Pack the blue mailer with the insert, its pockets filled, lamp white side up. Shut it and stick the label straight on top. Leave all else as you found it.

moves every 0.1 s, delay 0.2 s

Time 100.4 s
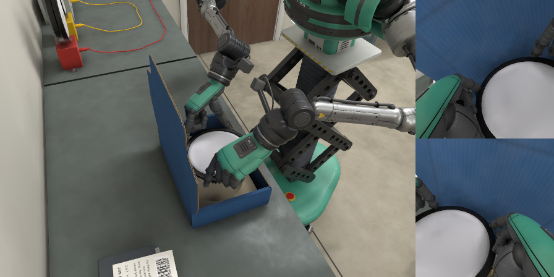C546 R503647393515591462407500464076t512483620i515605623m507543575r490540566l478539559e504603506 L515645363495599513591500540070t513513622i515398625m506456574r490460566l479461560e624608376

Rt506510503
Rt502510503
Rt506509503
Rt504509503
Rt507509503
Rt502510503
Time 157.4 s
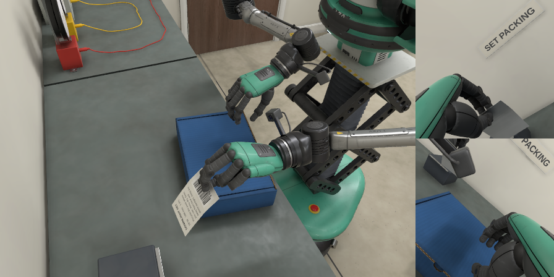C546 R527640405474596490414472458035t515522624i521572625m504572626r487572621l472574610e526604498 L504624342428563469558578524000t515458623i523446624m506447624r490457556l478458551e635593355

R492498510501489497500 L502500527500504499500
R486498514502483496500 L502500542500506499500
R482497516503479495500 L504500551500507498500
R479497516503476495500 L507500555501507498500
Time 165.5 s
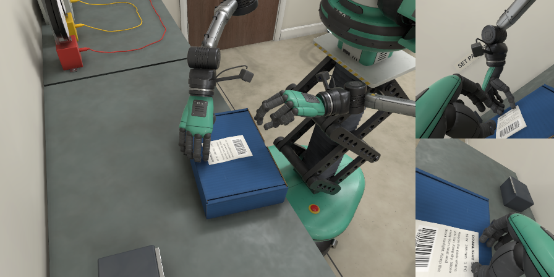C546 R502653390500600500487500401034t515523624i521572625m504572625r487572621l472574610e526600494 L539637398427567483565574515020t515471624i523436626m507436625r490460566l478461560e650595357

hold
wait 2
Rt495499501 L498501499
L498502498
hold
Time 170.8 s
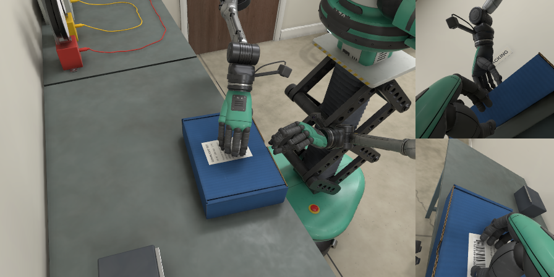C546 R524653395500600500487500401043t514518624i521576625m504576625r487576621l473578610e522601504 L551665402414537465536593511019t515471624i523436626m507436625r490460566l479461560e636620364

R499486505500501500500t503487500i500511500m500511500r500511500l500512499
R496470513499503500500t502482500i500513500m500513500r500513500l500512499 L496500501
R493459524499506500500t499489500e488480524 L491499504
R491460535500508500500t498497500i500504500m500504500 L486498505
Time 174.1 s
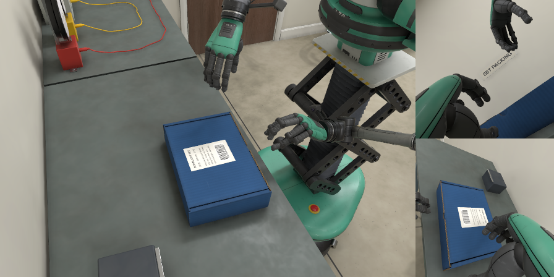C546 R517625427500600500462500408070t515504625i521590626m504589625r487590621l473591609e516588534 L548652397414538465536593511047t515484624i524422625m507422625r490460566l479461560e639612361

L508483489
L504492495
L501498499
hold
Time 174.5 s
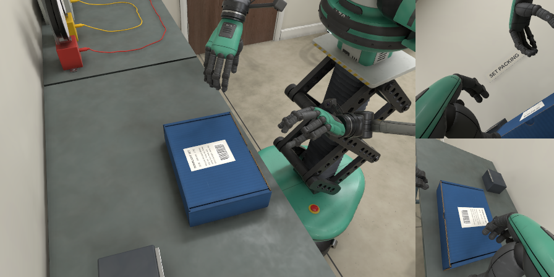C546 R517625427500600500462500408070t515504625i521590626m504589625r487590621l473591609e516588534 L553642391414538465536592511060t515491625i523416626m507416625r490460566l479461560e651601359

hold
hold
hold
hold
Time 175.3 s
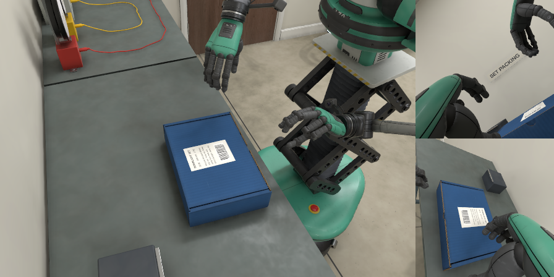C546 R517625427500600500462500408070t515504625i521590626m504589625r487590621l473591609e516588534 L553642391414538465536593511060t515491625i523416626m507416625r490460566l479461560e652601359

hold
hold
hold
hold
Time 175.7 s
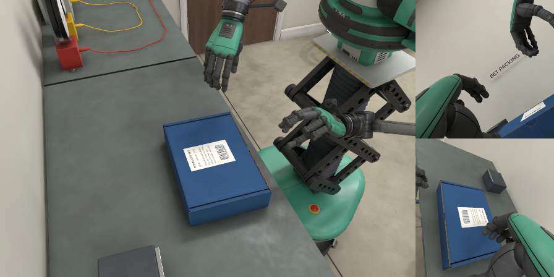C546 R517625427500600500462500408070t515504625i521590626m504589625r487590621l473591609e516588534 L553642391414538465536593511060t515491625i523416626m507416625r490460566l479461560e652601359

done
